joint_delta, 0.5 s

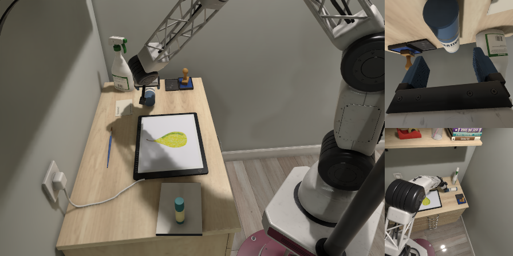R joints -13 9 29 100 -67 38 -68, 841 78 101, 47 -47 -75, 71 70 0, 80. Camera 29 765 712, 49 -60 -64, -78 -63 0

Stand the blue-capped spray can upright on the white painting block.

R511523526482457483544500
